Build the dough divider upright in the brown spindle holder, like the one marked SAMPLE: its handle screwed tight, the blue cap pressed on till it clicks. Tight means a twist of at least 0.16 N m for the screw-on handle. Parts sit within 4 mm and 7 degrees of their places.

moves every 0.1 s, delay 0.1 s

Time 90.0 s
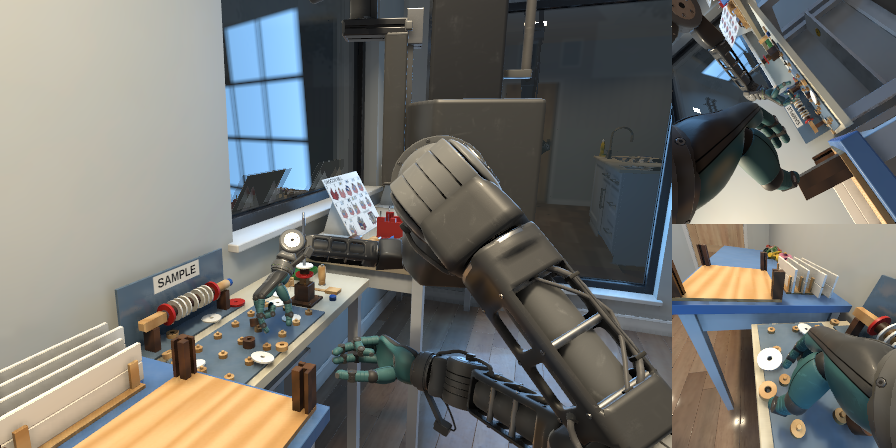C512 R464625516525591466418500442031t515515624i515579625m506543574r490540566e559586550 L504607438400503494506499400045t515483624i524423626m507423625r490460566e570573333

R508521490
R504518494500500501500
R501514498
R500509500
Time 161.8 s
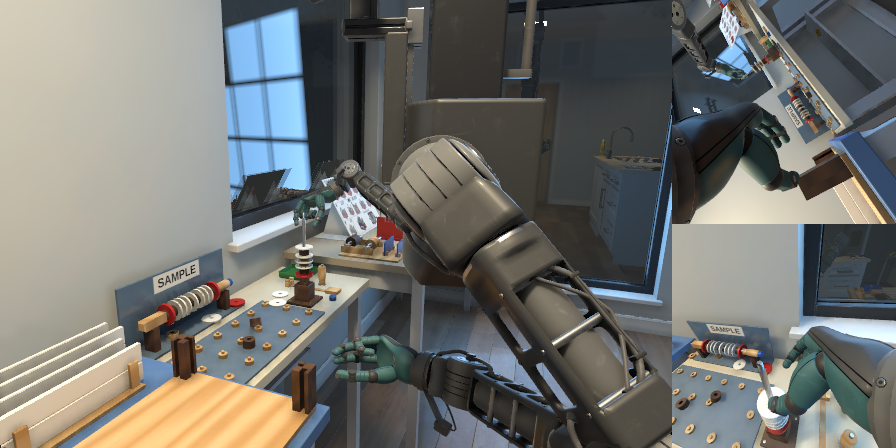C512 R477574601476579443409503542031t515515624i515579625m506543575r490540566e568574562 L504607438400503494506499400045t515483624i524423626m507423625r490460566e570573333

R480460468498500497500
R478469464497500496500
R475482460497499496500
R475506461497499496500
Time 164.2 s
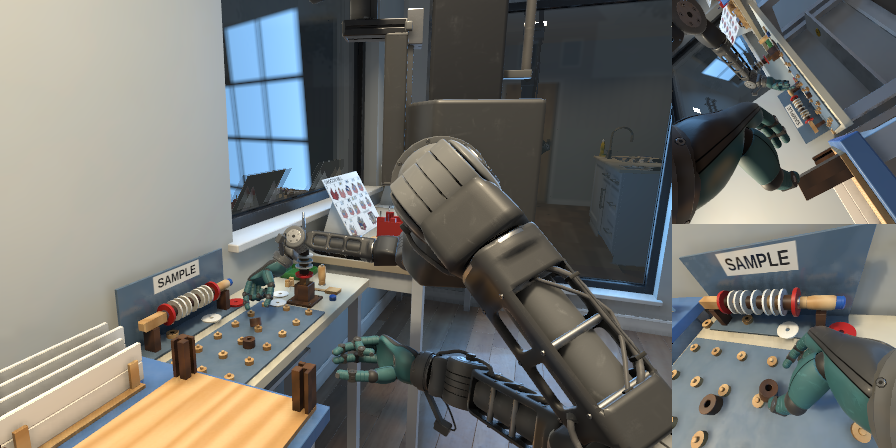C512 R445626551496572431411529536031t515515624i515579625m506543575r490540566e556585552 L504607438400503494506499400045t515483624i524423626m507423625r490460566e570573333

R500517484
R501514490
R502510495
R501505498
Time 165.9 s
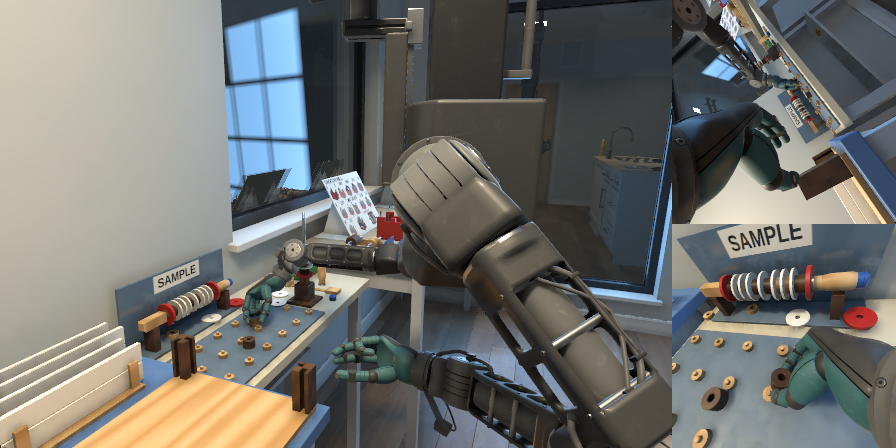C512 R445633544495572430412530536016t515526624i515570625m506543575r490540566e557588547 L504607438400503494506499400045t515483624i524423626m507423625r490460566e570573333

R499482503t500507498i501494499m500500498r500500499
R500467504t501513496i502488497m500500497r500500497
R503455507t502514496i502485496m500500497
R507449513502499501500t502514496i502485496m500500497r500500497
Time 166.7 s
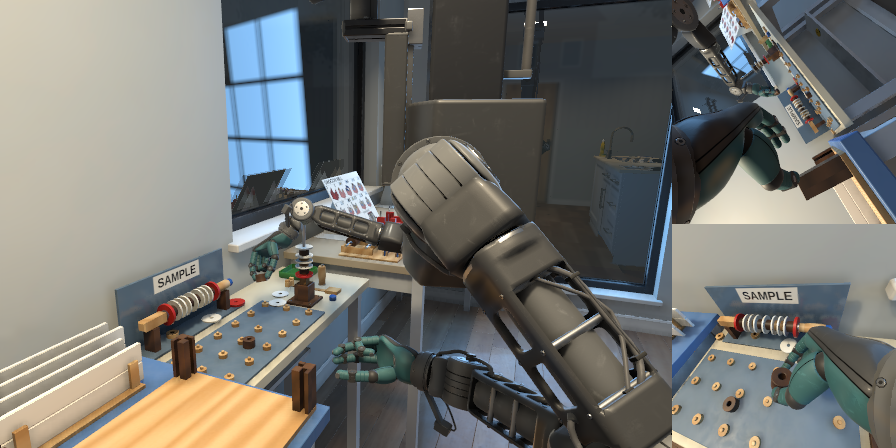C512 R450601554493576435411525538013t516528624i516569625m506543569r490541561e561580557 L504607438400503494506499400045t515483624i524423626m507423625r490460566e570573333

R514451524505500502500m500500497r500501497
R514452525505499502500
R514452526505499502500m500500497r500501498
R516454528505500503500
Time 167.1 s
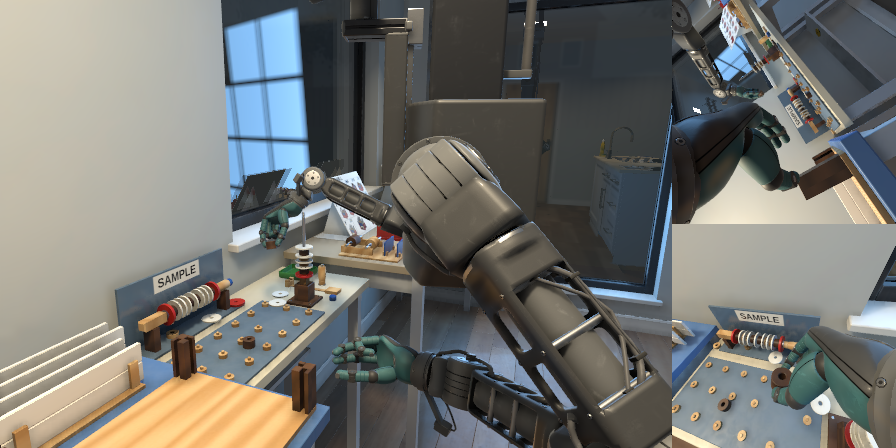C512 R457580565491581442410519539013t516528624i516569625m506543565r490541557e564573563 L504607438400503494506499400045t515483624i524423626m507423625r490460566e570573333

R518457531505500503500
R520463535506500502500m500501499r500501499
R522469540506500502500
R524481544506499502500
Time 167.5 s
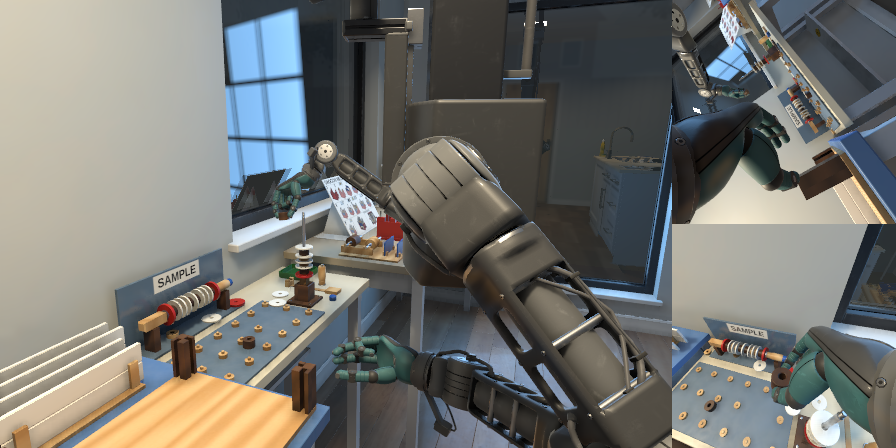C512 R465563580488585449410512541013t516528624i516569625m506544563r490542556e565567568 L504607438400503494506499400045t515483624i524423626m507423625r490460566e570573333

R526493546505499502500
R527502547505500503500
R526506543506500503500
R516502525506500502500
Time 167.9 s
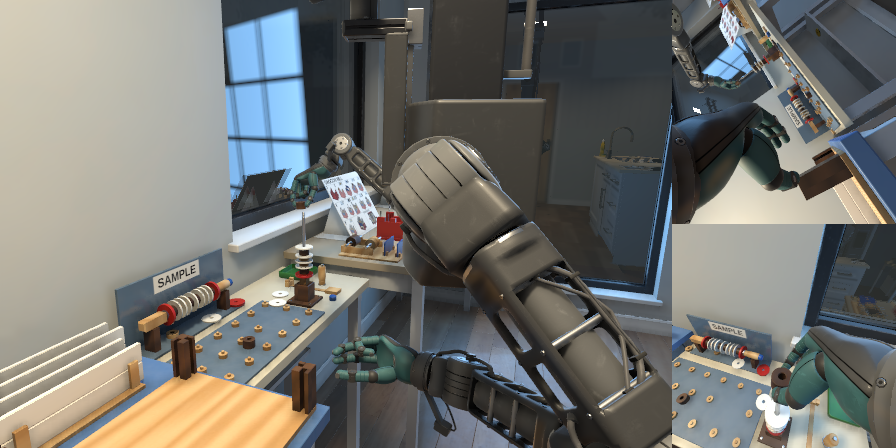C512 R477561600484588456409505541013t516528624i516569625m506544563r490543556e567566568 L504607438400503494506499400045t515483624i524423626m507423625r490460566e570573333

R506497506506500502500
R501496498
hold
hold
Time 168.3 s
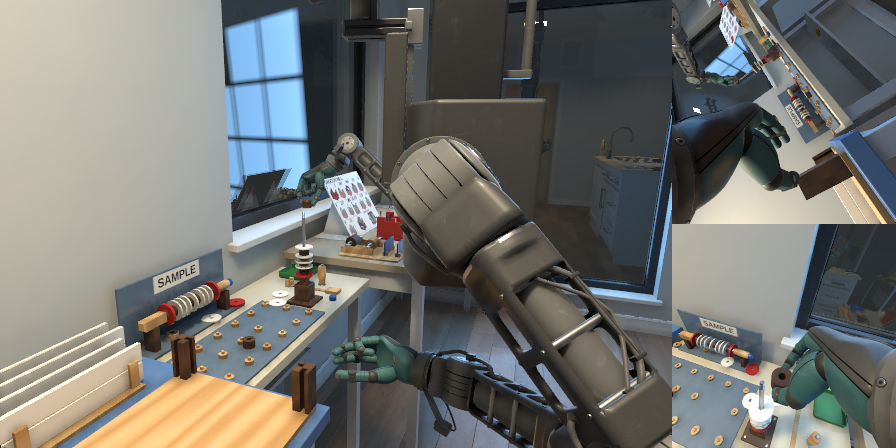C512 R480560603483591461409500541013t516528624i516569625m506544563r490543556e568567567 L504607438400503494506499400045t515483624i524423626m507423625r490460566e570573333

hold
R496501490500500501500
R494502481499500503500
R495504482e505508492
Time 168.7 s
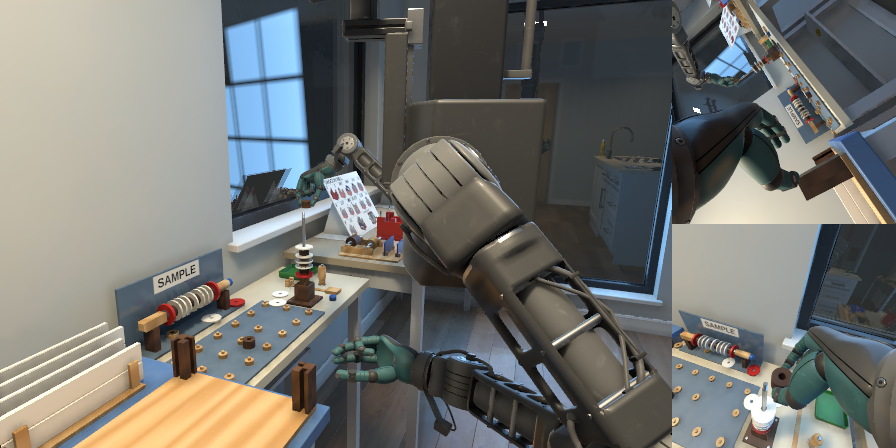C512 R479560601482590461409499541013t516528624i516569625m506544563r490543556e569568567 L504607438400503494506499400045t515483624i524423626m507423625r490460566e570573333

R497506488499500502500
R498508495
R499511498
R500516499
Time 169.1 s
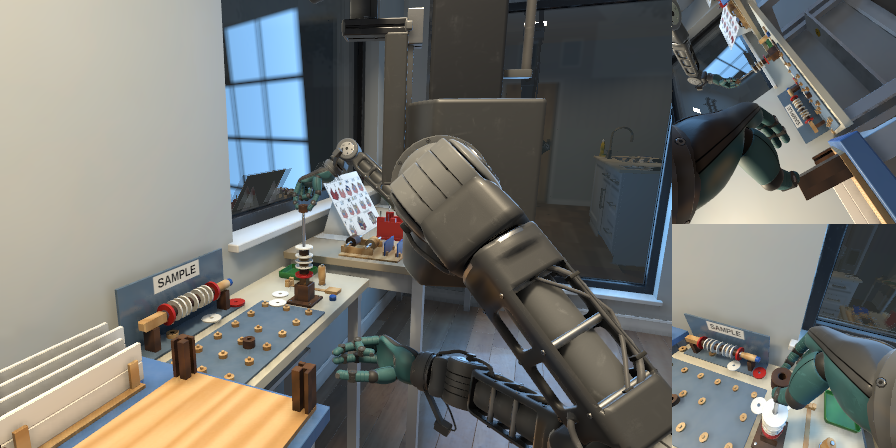C512 R477563596479589461409497541013t516528624i516569625m506544563r490543556e570571564 L504607438400503494506499400045t515483624i524423626m507423625r490460566e570573333

R500522500
R500531500
R500539500
R500542500
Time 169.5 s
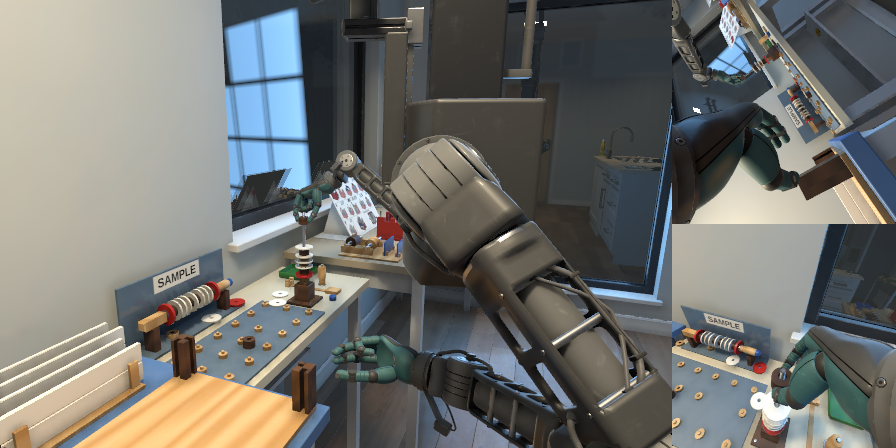C512 R477574596479589460409497541013t516528624i516569625m506544563r490543556e571575560 L504607438400503494506499400045t515483624i524423626m507423625r490460566e570573333

R500538500
R500527501
R500516500
R500507500
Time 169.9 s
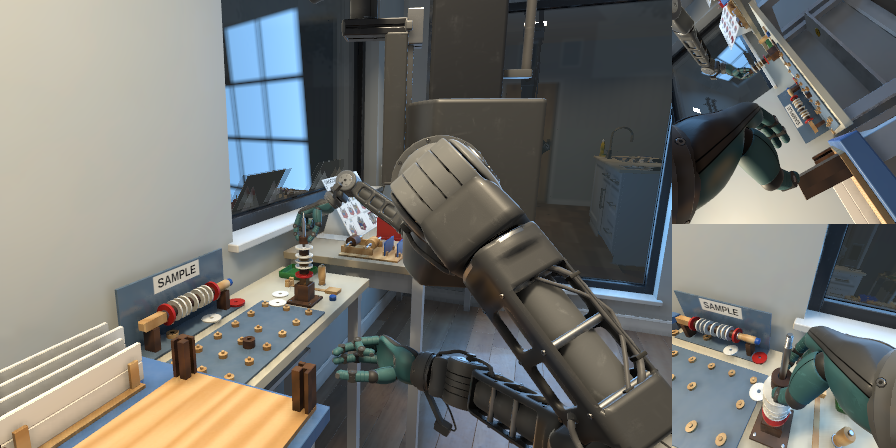C512 R477588596479589460409497541013t516528624i516569625m506544563r490543556e573579554 L504607438400503494506499400045t515483624i524423626m507423625r490460566e570573333

hold
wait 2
Rt500507499i500492499
Rt500499500i500499500
R500500501t500498500i500502500
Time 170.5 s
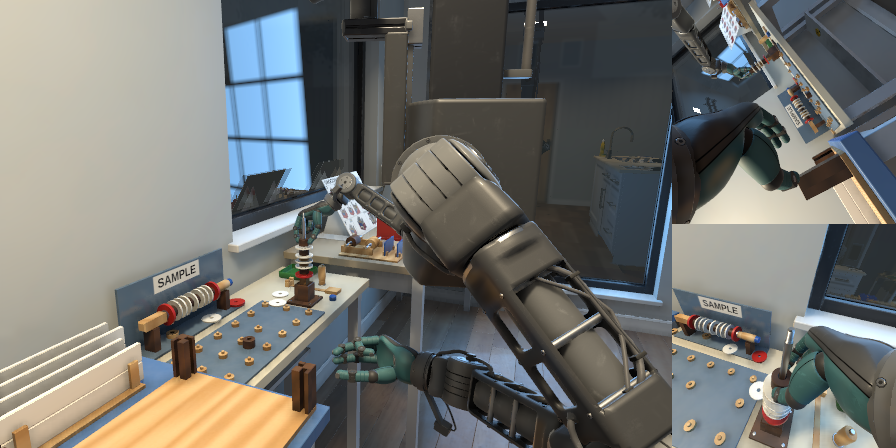C512 R477589596479589460409497541014t515528624i515569625m506544563r490543556e574580553 L504607438400503494506499400045t515483624i524423626m507423625r490460566e570573333

R501499502t500496500i500504500
R503491507t500488500i500511500m500499503r500499502
R505482513t500486500i500512500m500500506r500499505
R505470519500502500500t500490500i500507500m500499507r500498507
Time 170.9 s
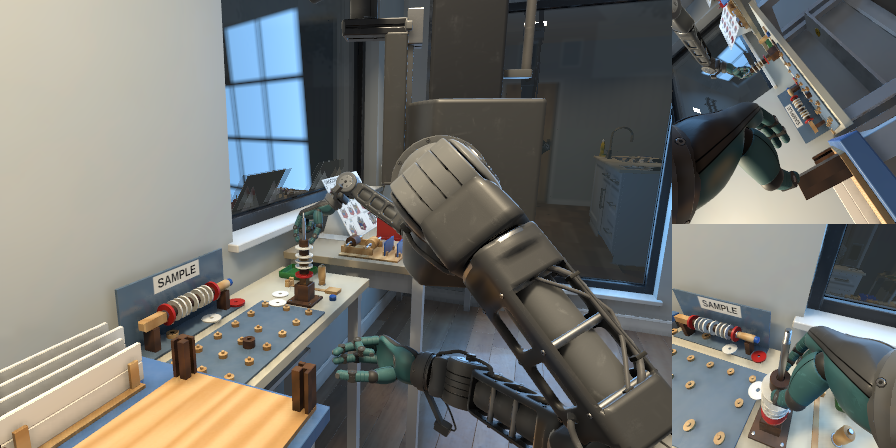C512 R478588597479589460409497541022t515522624i515575625m506544564r490542556e573579554 L504607438400503494506499400045t515483624i524423626m507423625r490460566e570573333

R504462520499505501500m500500506r500498506
R497454509499508501500m500500505r500499505
R489450494499509501500t500499500
R485449487498510502500m500500502
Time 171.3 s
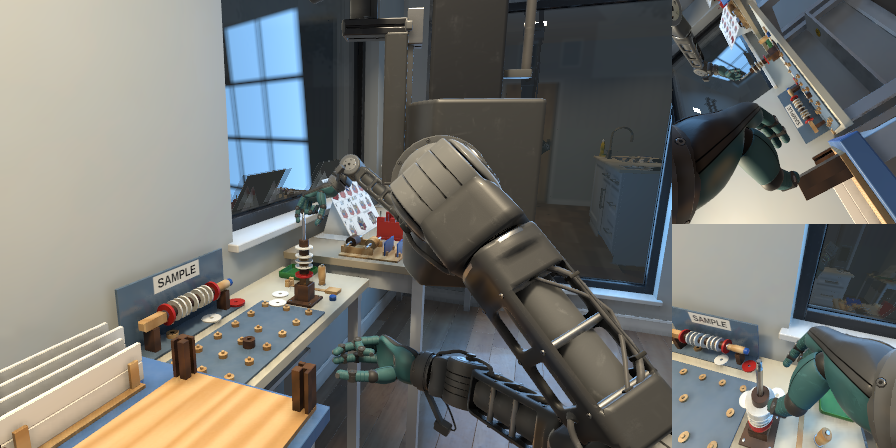C512 R479572604476589461412497548035t515512624i515582625m506543572r490540564e571574560 L504607438400503494506499400045t515483624i524423626m507423625r490460566e570573333

R483450485498511502500r500500501e492484516
R479454482498513502500
R474464478498515503500
R470487473497516504500
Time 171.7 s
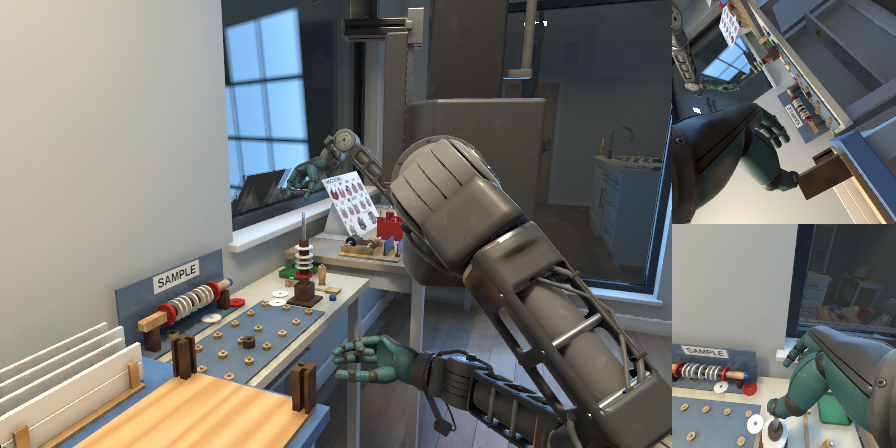C512 R471551598467587464421496562036t515512624i515582625m506543574r490540566e567567567 L504607438400503494506499400045t515483624i524423626m507423625r490460566e570573333

R469512471497517503500
R471531473497515503500
R474541477497513503500
R476545479498511503500
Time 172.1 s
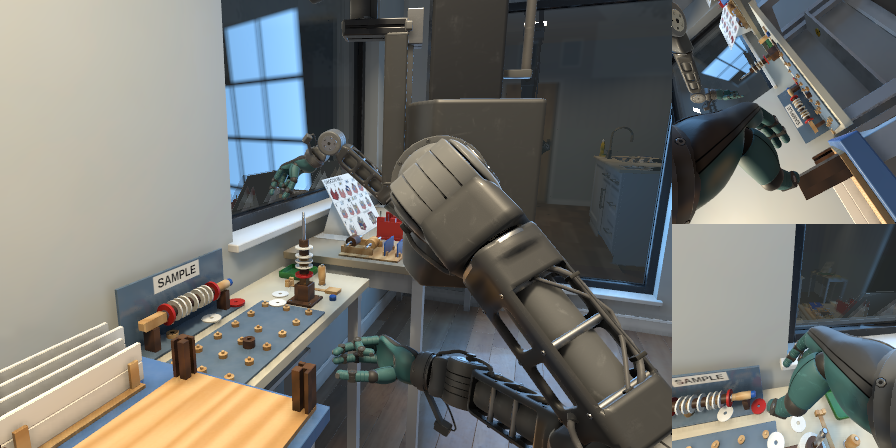C512 R457553587456584470439496579036t515512624i515582625m506543574r490540566e565569567 L504607438400503494506499400045t515483624i524423626m507423625r490460566e570573333

R477547480498510502500
R478548481498510502500
R478548481499511502500e494519482
R477548480499511502500e491519480
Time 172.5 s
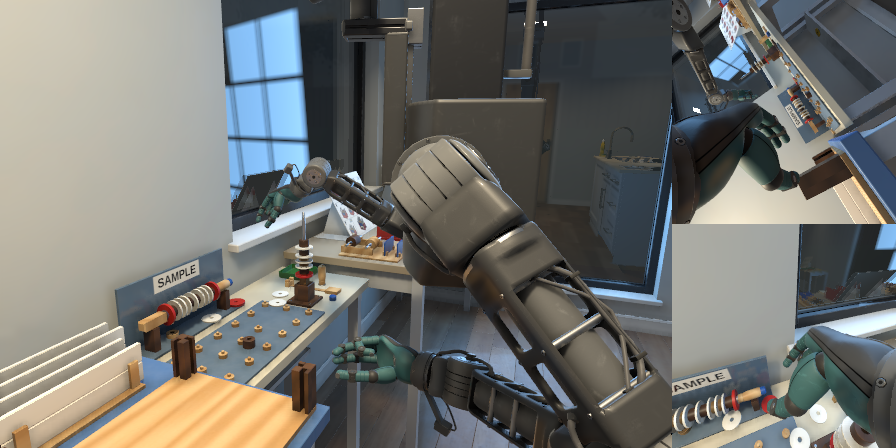C512 R446573579448582475452496588036t515512624i515582625m506543574r490540566e564577560 L504607438400503494506499400045t515483624i524423626m507423625r490460566e570573333

R477548481498510502500e488521477
R478547481498510502500e485523473
R478547481499511502500e484523470
R478547481499511502500
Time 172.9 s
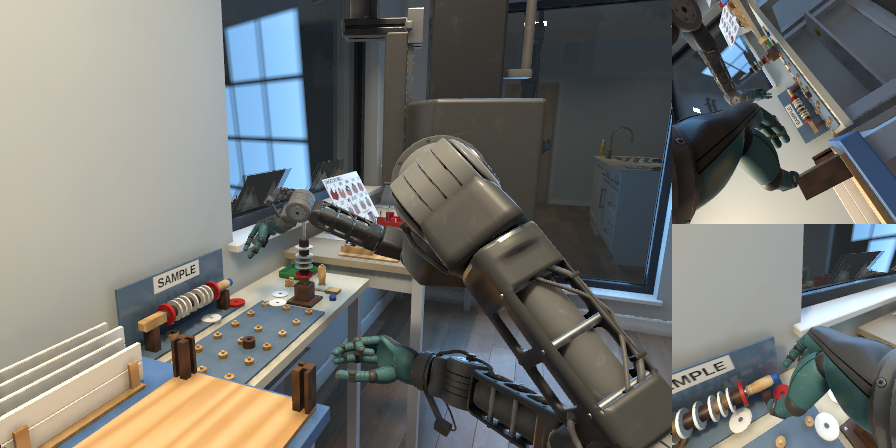C512 R436594571443580482466498594036t515512624i515582625m506543574r490540566e559586550 L504607438400503494506499400045t515483624i524423626m507423625r490460566e570573333

R478547481498510502500
R478547481498510502500
R478545481499510502500e479514467
R482537484499508501500e482509475
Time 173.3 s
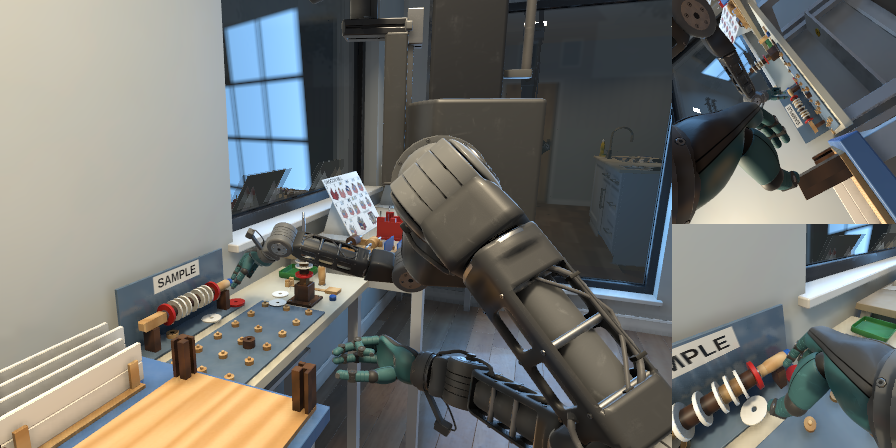C512 R426614563438578489481499598036t515512624i515582625m506543574r490540566e550594536 L504607438400503494506499400045t515483624i524423626m507423625r490460566e570573333

R488526489500506501500
R494514496
hold
hold
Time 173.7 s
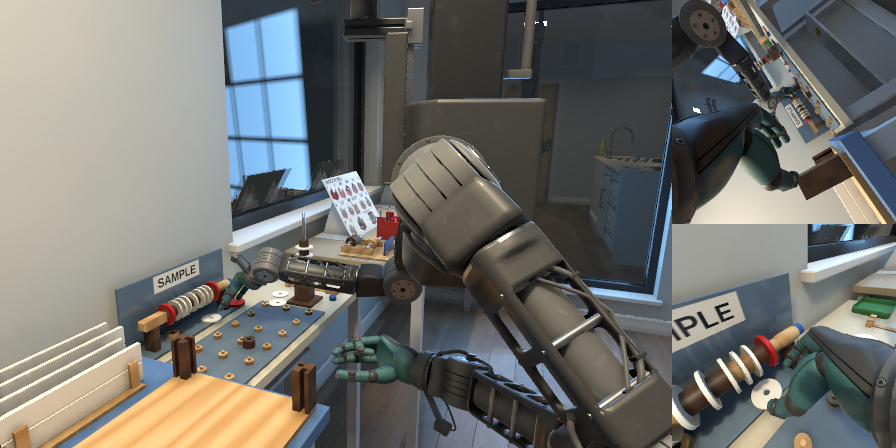C512 R420626558436577494490500600036t515512624i515582625m506543574r490540566e544597527 L504607438400503494506499400045t515483624i524423626m507423625r490460566e570573333

hold
R494508499499500500500
R488515498
R485517497
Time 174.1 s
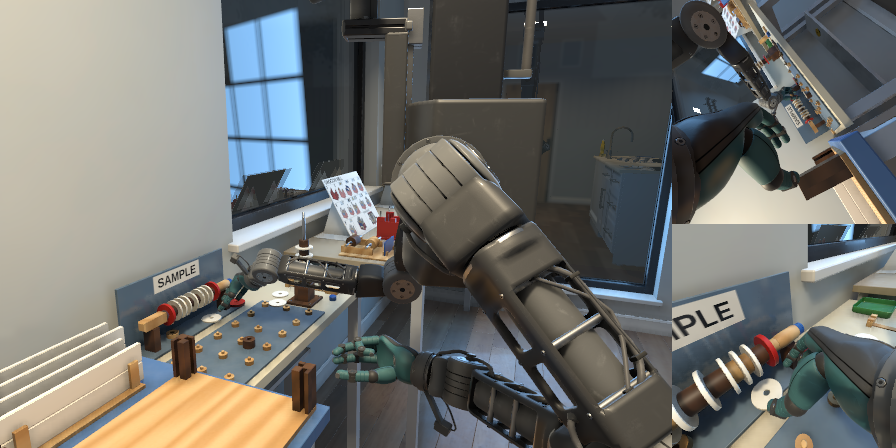C512 R419627558436577494490500600036t515512624i515582625m506543574r490540566e543597527 L504607438400503494506499400045t515483624i524423626m507423625r490460566e570573333

R486516498
R490514499
R493510499
hold
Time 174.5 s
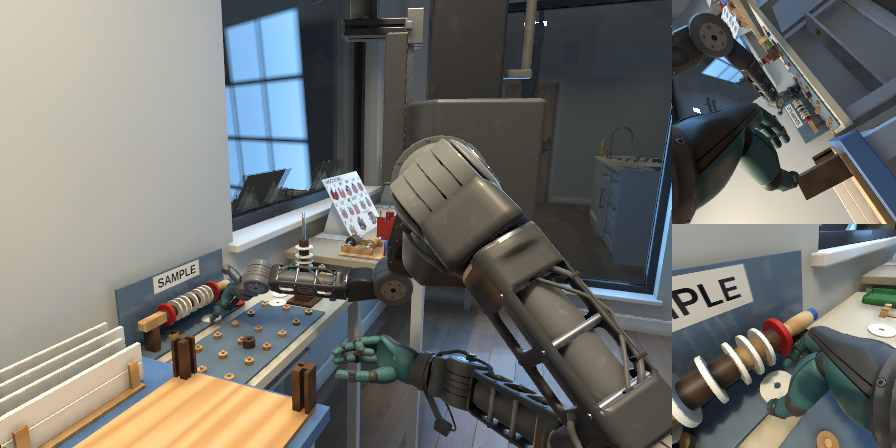C512 R413634557436577493490500600036t515512624i515582625m506543574r490540566e537597525 L504607438400503494506499400045t515483624i524423626m507423625r490460566e570573333

R499501500
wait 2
R500501500t500505500i500495500
hold
Rt500505500i500495500
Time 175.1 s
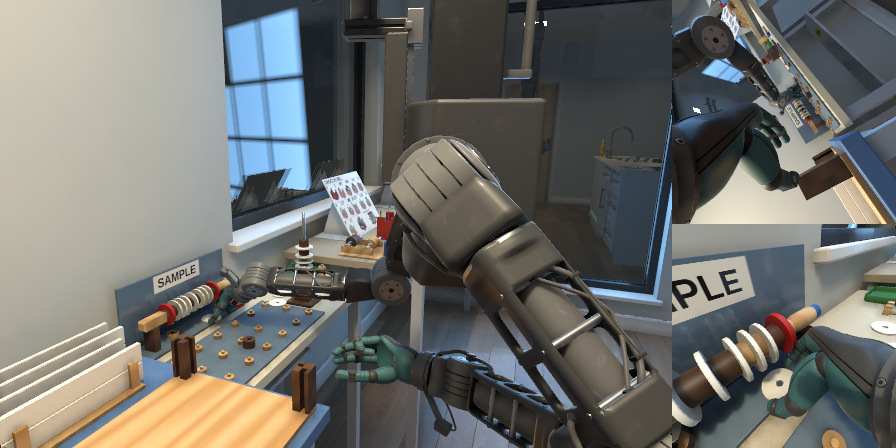C512 R412635557436577494490500600034t515513624i515581625m506543574r490540566e536597525 L504607438400503494506499400045t515483624i524423626m507423625r490460566e570573333

hold
Rt500507499i500493499m500500499r500500498
Rt500508499m500500497
Ri500493499r500500497
Rt500507500i501493500m500500497r500501498
Rt500507500i501492500r500501498
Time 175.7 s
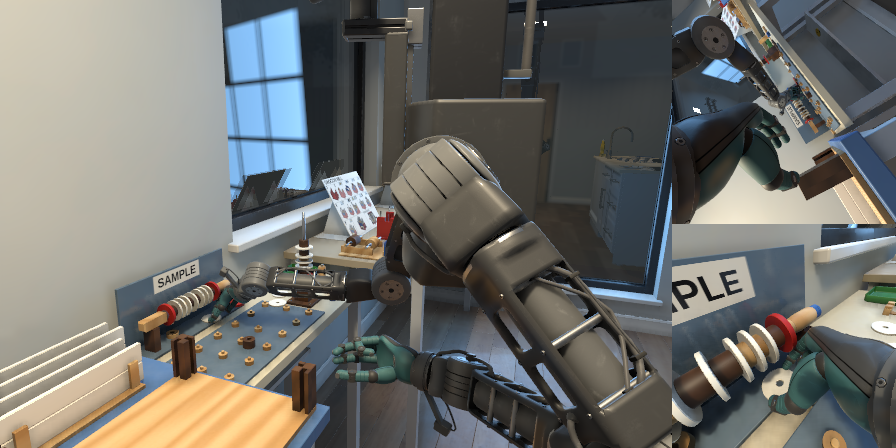C512 R412635557436577493490500600026t516518624i515575625m506544571r490540564e536597525 L504607438400503494506499400045t515483624i524423626m507423625r490460566e570573333

Rt500507499i501493499m500500498r500501498
Rt499508499i500492499m500500498
Rt499510498i500491498r500500498
Rt500511498i501489498m500500498
Rt500512498i501488498r500500498
R501502499t500513497i501487497m500501498
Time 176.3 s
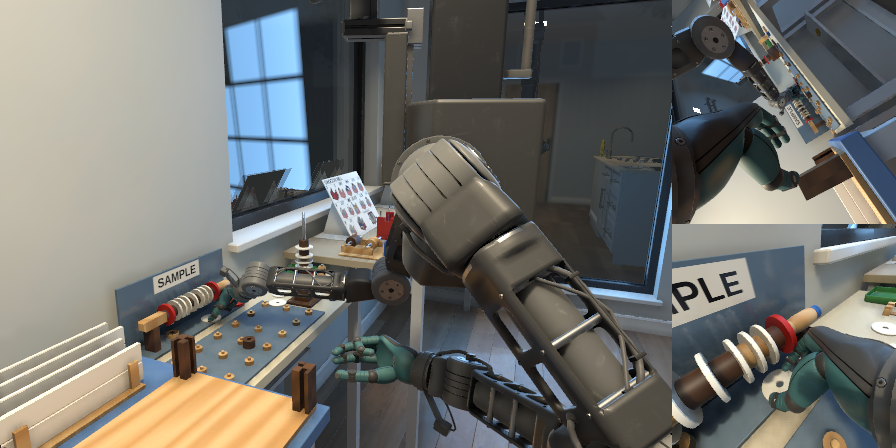C512 R412635557436577494490500600023t516520624i516573625m506544568r490541560e536597525 L504607438400503494506499400045t515483624i524423626m507423625r490460566e570573333

R505496498t500514497i501486497r500501498
R511489496t500515497i501485497m500501498
R522478494t501516496i502484496m500500498e522502504
R530469494500499500500t500510498i501491498m500500498r500501498e531501508
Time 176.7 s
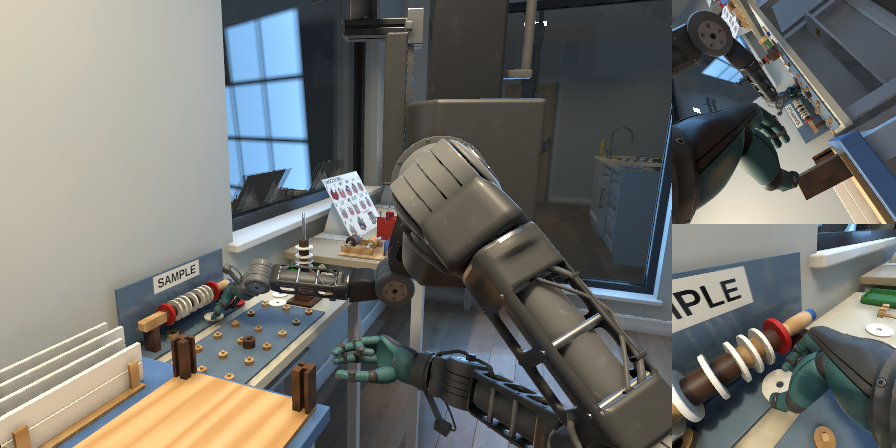C512 R415632556436577493490500600023t515520624i515573625m506545565r490542558e539597525 L504607438400503494506499400045t515483624i524423626m507423625r490460566e570573333

R530460501500495500500t500508498i501492498m500500498e531497518
R524453511500491500500t501511498i501490498e526491528
R518449517500489500500t501513498i501487498e520487534
R516447519500488500500t502515497i502485497e516484536
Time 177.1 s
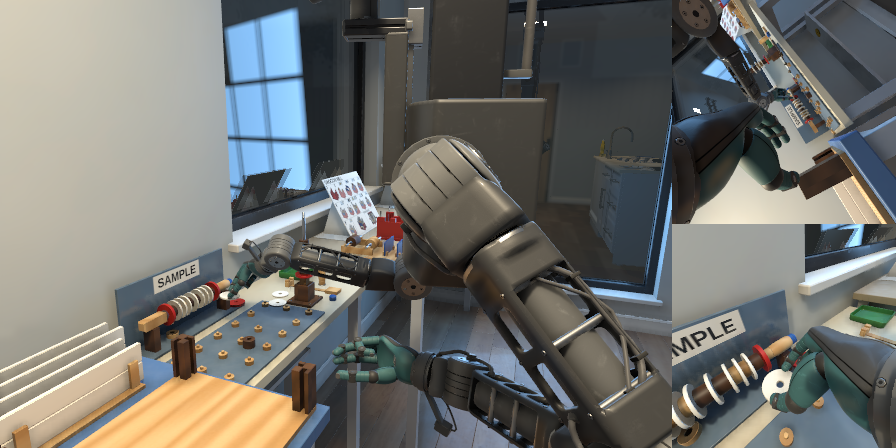C512 R427614558437577488482500598023t515520624i515573625m506545563r490543556e551596531 L504607438400503494506499400045t515483624i524423626m507423625r490460566e570573333

R516448519500489500500t501513497i501487497e514482536
R516448518500489500500t502515497i502485496
R516449518500489500500t501513498i501488497
R516449518500489500500t501511498i501490498
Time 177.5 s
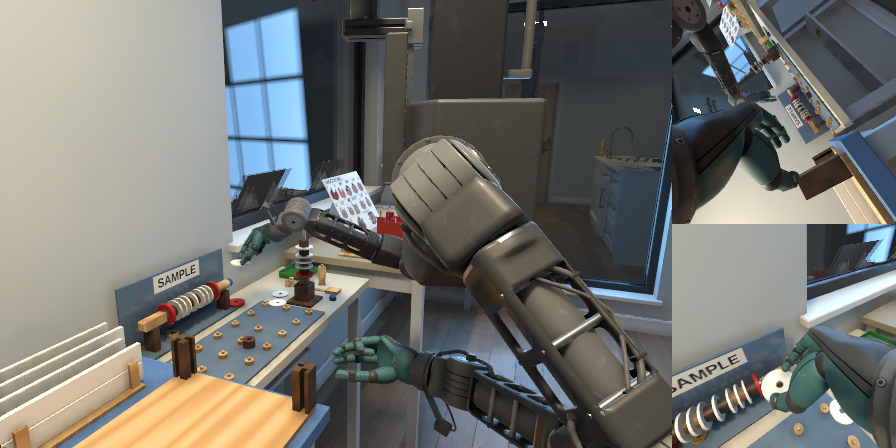C512 R435591565439577478466500594023t515520624i515572625m506545563r490543556e558588546 L504607438400503494506499400045t515483624i524423626m507423625r490460566e570573333

R517449518500489500500t501507499i501493499
R517448518500489500500e505476527
R516449519500489500500e503476525
R517450520500489500500
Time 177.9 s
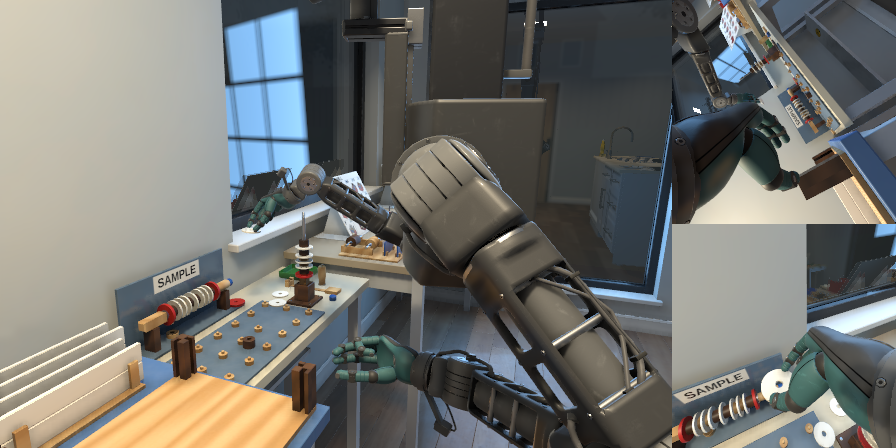C512 R442569572444577469451499587023t515520624i516572625m506545563r490543556e561579558 L504607438400503494506499400045t515483624i524423626m507423625r490460566e570573333

R519452522499489500500
R522456525499488500500
R527465531500486500500
R532476536500485500500
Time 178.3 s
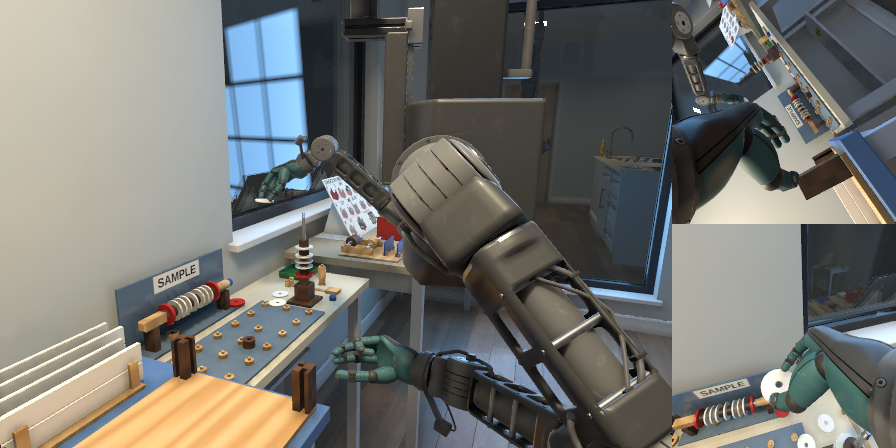C512 R452550582450576459437500577023t515520624i516572625m506545563r490543556e561571566 L504607438400503494506499400045t515483624i524423626m507423625r490460566e570573333

R535494538500485499500
R536509538500486499500t500510498i500491498
R535521537500488500500t501512498i501489498
R533528536500489500500t501514497i501487497
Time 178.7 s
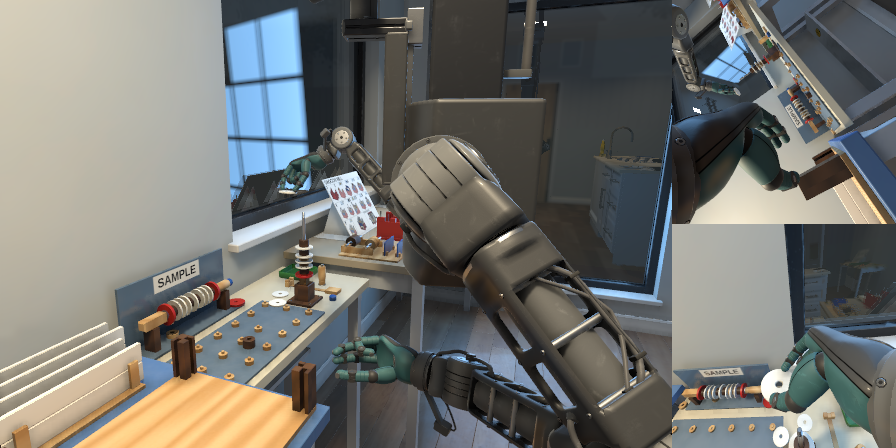C512 R468548598460577450422500562023t515520624i516572625m506545563r490543556e563569567 L504607438400503494506499400045t515483624i524423626m507423625r490460566e570573333

R531530534500488500500t501516496i501485496
R529528529500487500500t502519496i502482496
R518517512501489499500t502520495i502481495
R506506496501491499500
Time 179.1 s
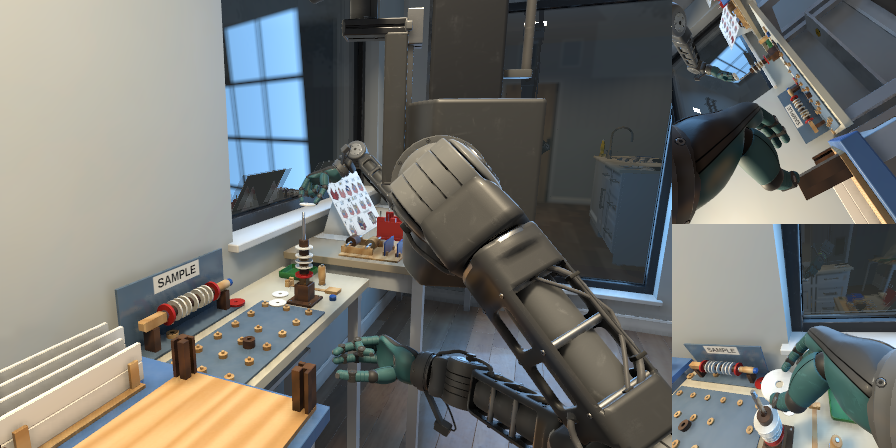C512 R482561610469576443412500547023t515520624i515572625m506545563r490543556e565570566 L504607438400503494506499400045t515483624i524423626m507423625r490460566e570573333

R500500493
R499500497t501513497i501488497
Rt501507499i501493499m500501499r500500499
R500500500
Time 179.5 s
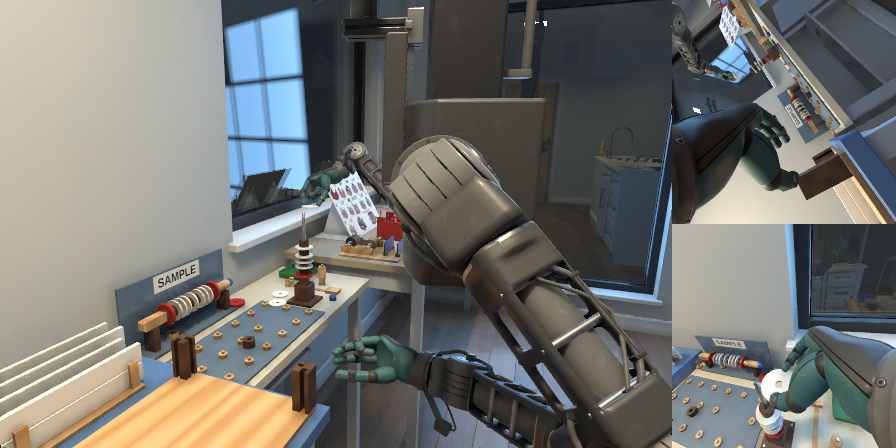C512 R482561608473577442409500542023t515520624i515573625m506545563r490543556e565569566 L504607438400503494506499400045t515483624i524423626m507423625r490460566e570573333

R499500498
R496499490502500499500
R492499481504500498500
R489500476506500498500
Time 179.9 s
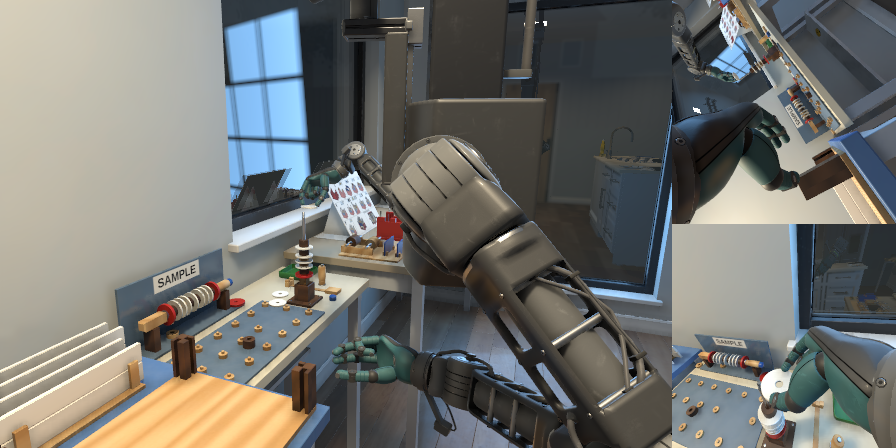C512 R481561605474578443409500542024t515520624i515572625m506546562r490543555e565570566 L504607438400503494506499400045t515483624i524423626m507423625r490460566e570573333

R490501477506500499500t501508498i501492498
R493503484t500507499i500493499
R497506493501500500500
R499511498
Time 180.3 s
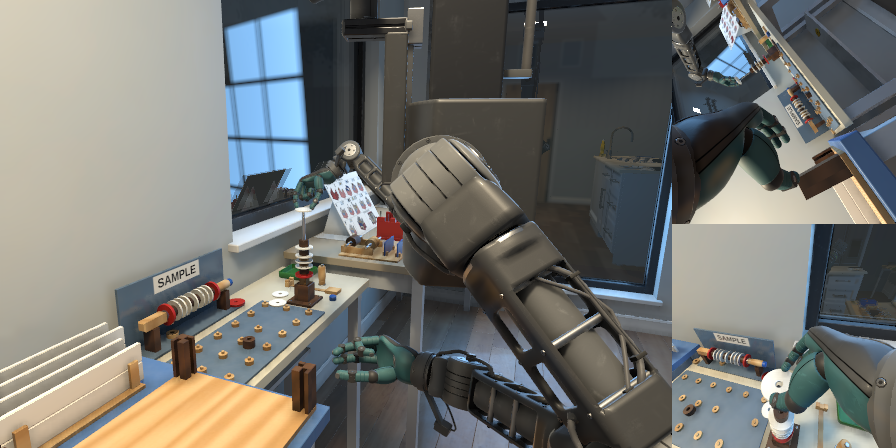C512 R477562597475582449409499542024t515520624i515572625m506546562r490543555e567572563 L504607438400503494506499400045t515483624i524423626m507423625r490460566e570573333

R500515500
R500522500
R500530500
R500536500
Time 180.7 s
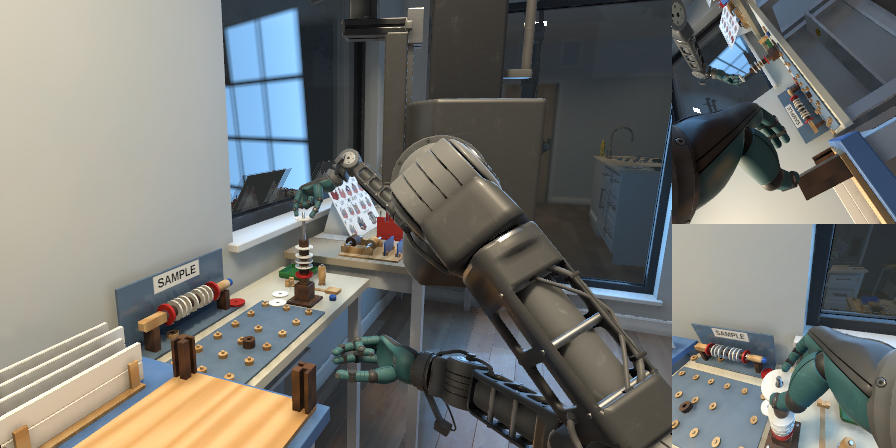C512 R477570597475582449409499542024t515520624i515572626m506546562r490543555e568575561 L504607438400503494506499400045t515483624i524423626m507423625r490460566e570573333

R500536500
R500527500
R500516500
R500507501
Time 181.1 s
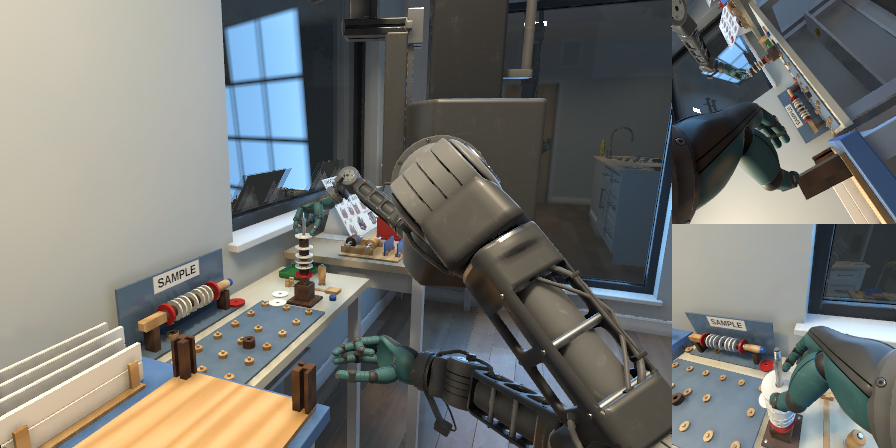C512 R477583597475582448409499542024t515520624i515572626m506546562r490543555e569579555 L504607438400503494506499400045t515483624i524423626m507423625r490460566e570573333

hold
R500500500
hold
Rm500499501r500500501
R500500500500500499500t500504499i501496499m500499503r500499503
Rt500499500i500502500m500498507r500499505
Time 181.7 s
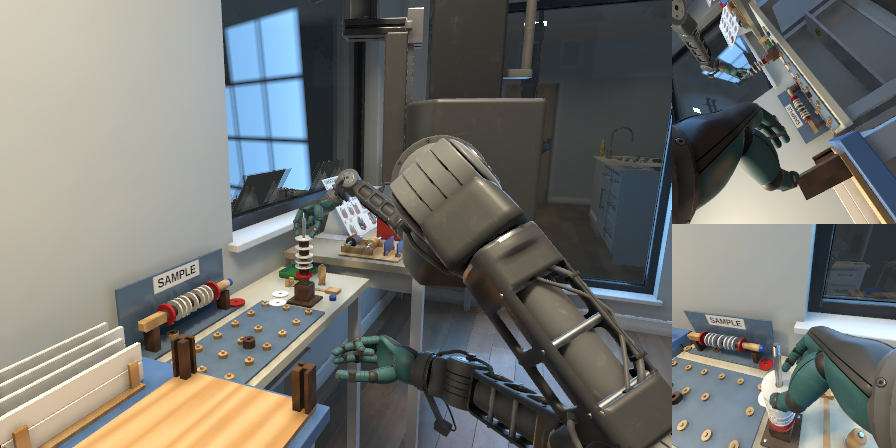C512 R477584597475582449409499542023t515520624i515572626m506545563r490543556e569580555 L504607438400503494506499400045t515483624i524423626m507423625r490460566e570573333

Rt500495500i500506500m500499506r500497507
R501499501t500494500i500507500m500499508r500498507
R503492506i500505500m500500506r500499505
R505483512t500498500r500500503
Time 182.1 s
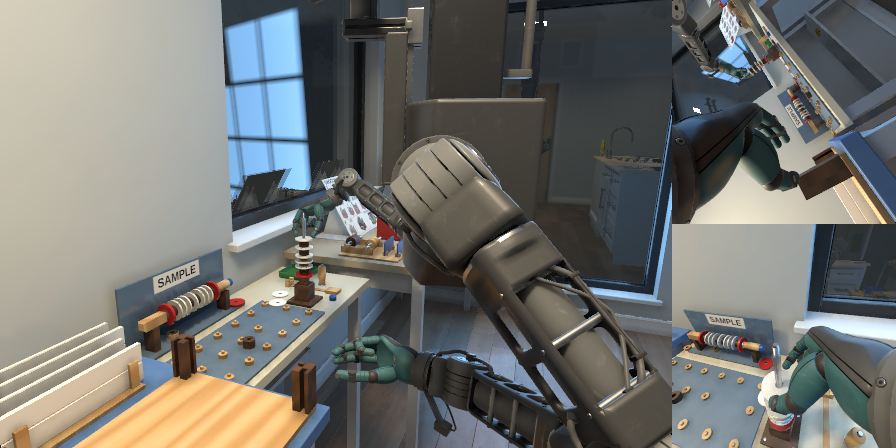C512 R477584597476582449409500542030t515516624i515578625m506543572r490540564e569580555 L504607438400503494506499400045t515483624i524423626m507423625r490460566e570573333

R506476518500502501500
R506473519500505501500
R502473509499511501500
R497473496499516502500e506502497
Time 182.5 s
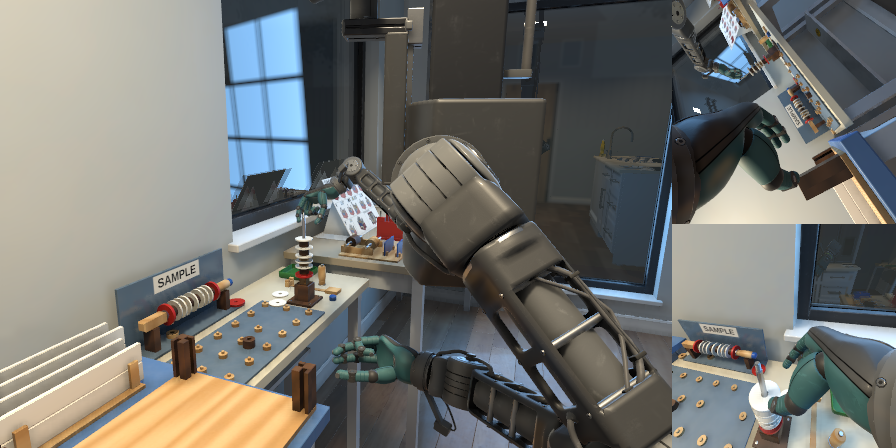C512 R480573605472582450412499547032t515515624i515579625m506544574r490540566e568576559 L504607438400503494506499400045t515483624i524423626m507423625r490460566e570573333

R493473487498517503500
R490473483498517503500
R486475480499518502500
R484479475499518502500
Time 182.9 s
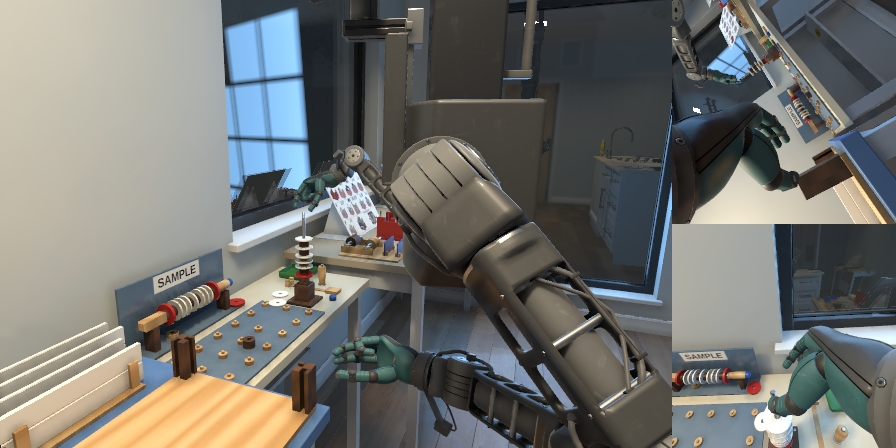C512 R475561600457580457427497568032t515515624i515579625m506544574r490540566e570577558 L504607438400503494506499400045t515483624i524423626m507423625r490460566e570573333

R483485473498518503500
R482490473498518503500
R483495475498518502500
R484497477499517502500
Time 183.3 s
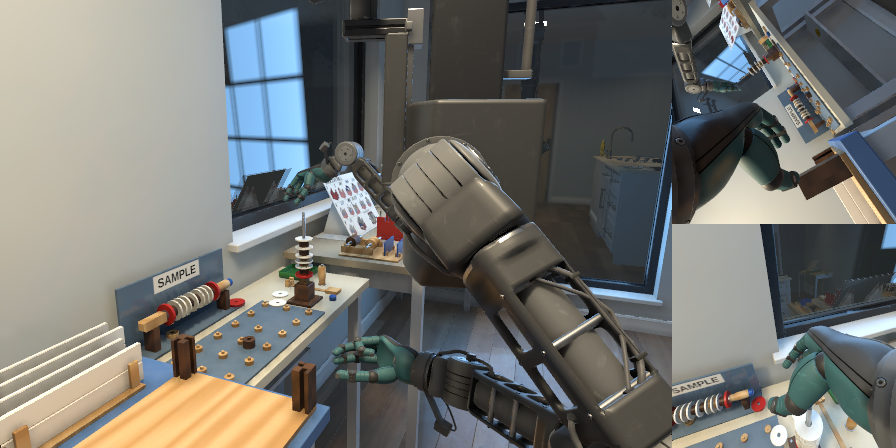C512 R467555589445577469448496585032t515515624i515579625m506544574r490540566e569580555 L504607438400503494506499400045t515483624i524423626m507423625r490460566e570573333

R485499477499517502500
R484500475498518503500
R482502474498518503500
R481503473499518502500
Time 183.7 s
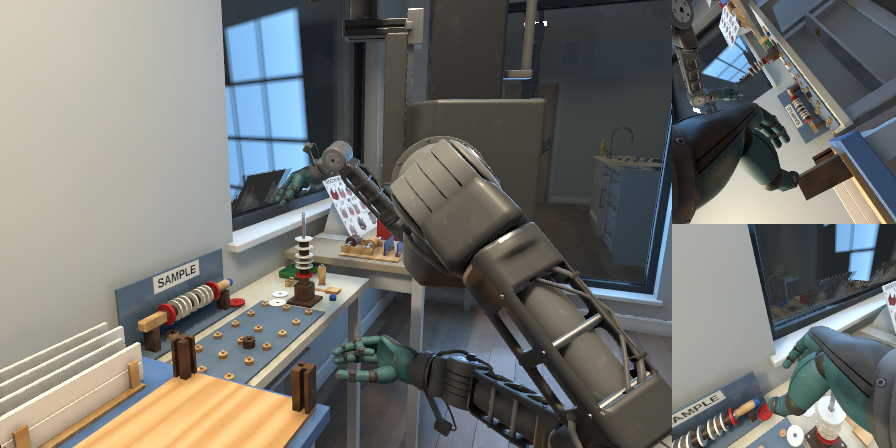C512 R460555579436575484472497596032t515515624i515579625m506544574r490540566e565582554 L504607438400503494506499400045t515483624i524423626m507423625r490460566e570573333

R481503472499518502500
R480504472498518502500
R480505472498517502500
R481504473499516502500
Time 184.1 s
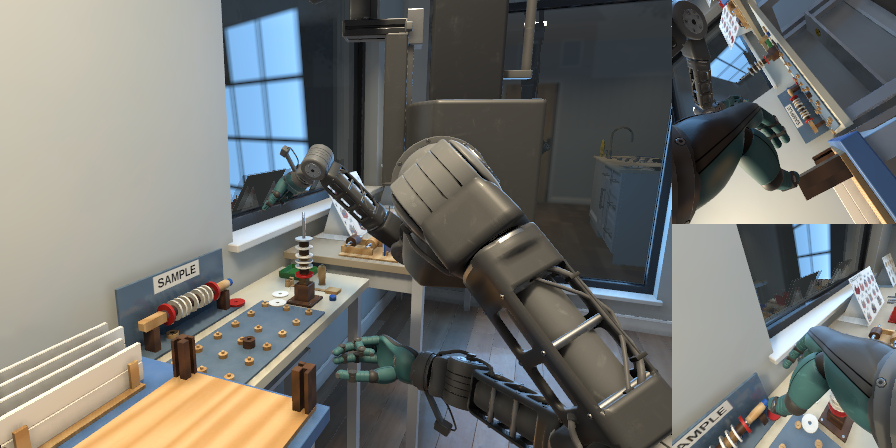C512 R451557568431573500499499600032t515515624i515579625m506544574r490540566e554582556 L504607438400503494506499400045t515483624i524423626m507423625r490460566e570573333

R485503478499513502500e468499497
R489503484499509501500
R494502492500504500500
R498501498500501500500
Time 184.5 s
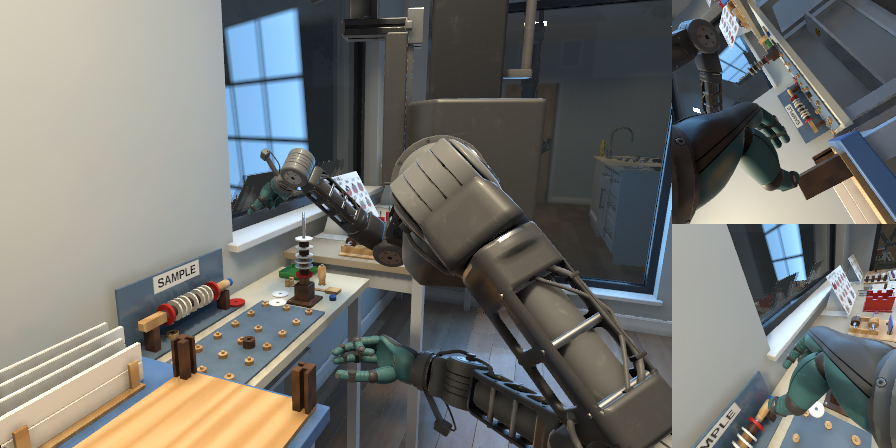C512 R445558560431571511516500599032t515515624i515579625m506544574r490540566e541582555 L504607438400503494506499400045t515483624i524423626m507423625r490460566e570573333

hold
hold
B500500501
B501503510
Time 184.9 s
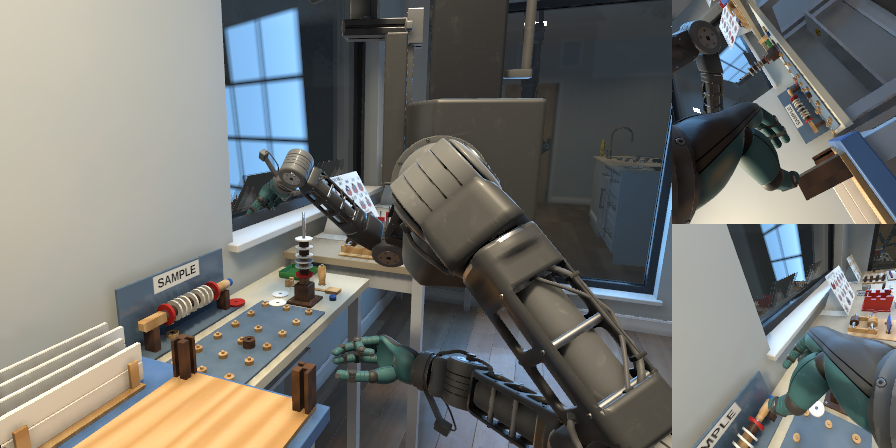C512 R444558560431571512516500599032t515515624i515579625m506544574r490540566e540582555 L504607438400503494506499400045t515483624i524423626m507423625r490460566e570573333

B502509527
B504515545
B506519556
B507520560
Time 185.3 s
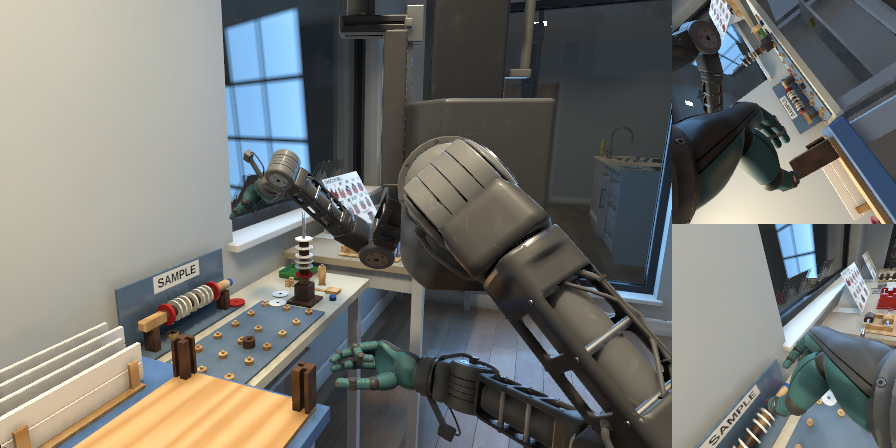C512 R432558545430571505507500600032t515515624i515579625m506544574r490540566e530582550 L503607430401503485515499401045t515483624i524423626m507423625r490460566e577573332

B507518557
B506514546
B504508529
hold
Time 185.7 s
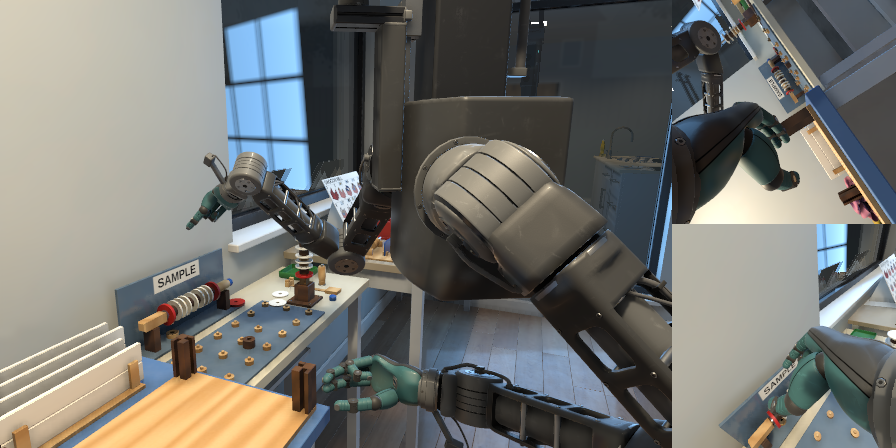C512 R413558518430571494492500600032t515515624i515579625m506544574r490540566e508582538 L501607415405502470530499405045t515483624i524423626m507423625r490460566e590573330

hold
hold
hold
hold
